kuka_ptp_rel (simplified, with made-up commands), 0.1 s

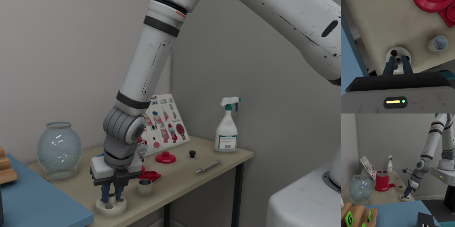R joints -37 46 113 -75 17 120, 530 274 35, 39 -7 -92, -18 -98 -1, 22. Torso joints 377. Camera -30 579 372, 73 -65 -19, -66 -75 3

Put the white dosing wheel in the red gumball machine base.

PTP_REL {A1 0.11, A2 -1.14, A3 0.18, A4 2.94, A5 0.27, A6 -3.20}
GRIP(13.8)
